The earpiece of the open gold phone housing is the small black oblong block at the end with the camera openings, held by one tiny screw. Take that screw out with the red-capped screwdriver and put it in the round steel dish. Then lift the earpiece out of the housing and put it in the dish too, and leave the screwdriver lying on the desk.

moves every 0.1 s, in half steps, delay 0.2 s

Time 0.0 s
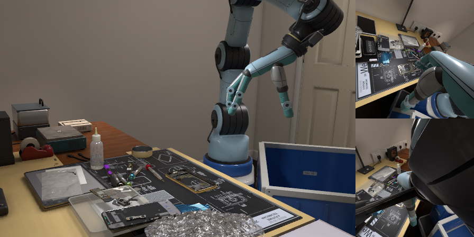C512 R551539454500600500402500522114t518487647i525624648m505625649r485625645l467623622e558451553

hold
Rm500498500
Ri497500500m500477498r500488501l500497501
Ri495500500m500448482r500451492l502474508
Ri494500499m502437454r502431465l507437495
Rm503457450r503444438l509430461
Ri498502499m502483467r503476447l506458446
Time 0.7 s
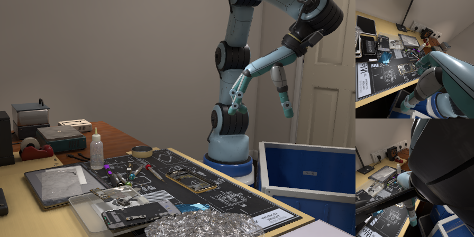C512 R551539454500600500402500522097t518487647i521623648m504581637r485587641l468603629e558451553

Rl501490460
Rm500499493l500501486
Ri499500500m500500494r500500498l500501494
R477508508497492500500t500503501i500496500
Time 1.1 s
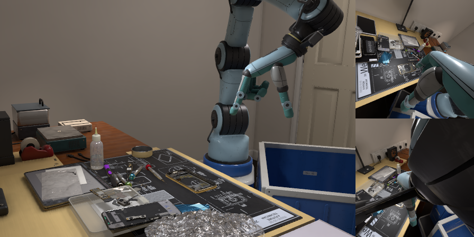C512 R551539454500600500402500522081t518487647i518621649m507552594r488548580l474545575e558451553

R441520516494480503500t500507501i500493500
R409530525490470504500t500510501i500491500
R397536530487464504500t500510500i500491500
R393538531487462504500t500510500i500490500
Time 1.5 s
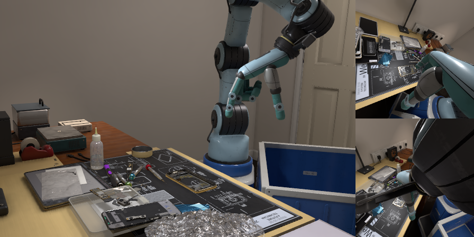C512 R545541456500600498401500515072t518493648i518614649m507552588r488548579l474546572e557451556

R391538533487462504500t500510500i500490498
R390536531487462507500t500510500i500490492
R391536533487464507500t500510495i500490486
R391538533487464507500t500510488i501491484
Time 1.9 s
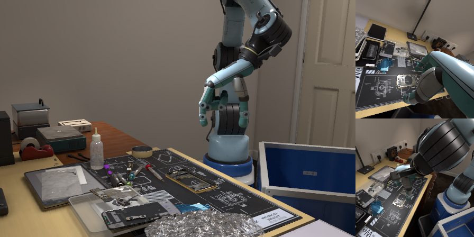C512 R527548460500600491400499492052t518506648i518600648m507552588r488548579l474546572e553450571

R391538533486464505500t500509484i501492489
R390538531486462505500t501507485i502491495
R390536531486462505500t501508492i501491499
R390538531487464507500t501509497i501490500
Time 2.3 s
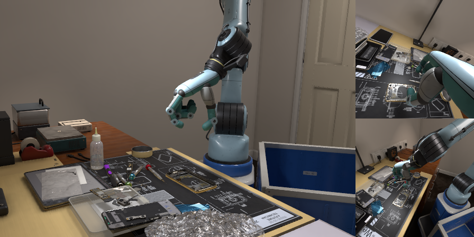C512 R508555465500599484405495471031t519520634i519587630m507552588r488548579l474546572e554451582

R390538531487464507500t501510499i501495500
R413530527488472505500i501495500
R447514516493484504500t501506500i501496500
Rt500506500i500496500
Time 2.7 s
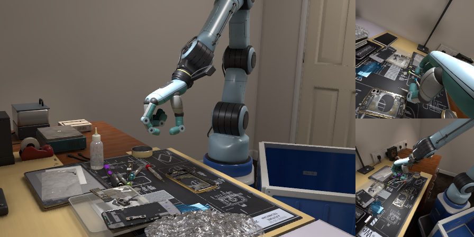C512 R489561470502597477414490450015t520531628i521577630m507552588r488548579l474546572e557452583

Rt500499499i500497499r500500499l501500499
Rt500505497i501491496m500500497r500501497l501501497
Rt500499500i500499500m500500501r500501500l501500500
Rt500502501i499502501r500500501l500500501
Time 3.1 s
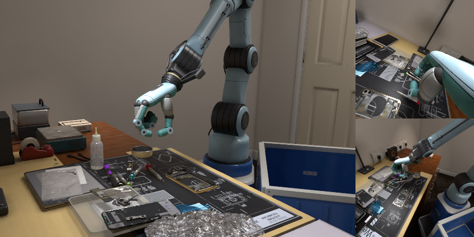C512 R485563471502597475416488447009t520535628i521572629m507551588r488548578l475546571e557451580

Rt500501500i500501500m500501501l500500501
Rt501507497i501493497m500500497r500500497l500500497
R501502501t500501500i500501500m500501500r500500501l501500500
R503502500500498500500i499504502m500500502r500500501l500500501
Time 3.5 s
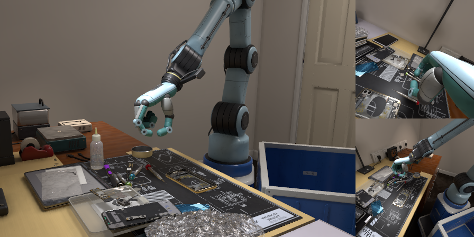C512 R484562471502597475416488447005t521538627i522571629m507552588r488548578l475547571e557451580

R504504499499498499500m500500502
R506504497500498497500
R507506499500498497500
R509506497500496497500e497500497
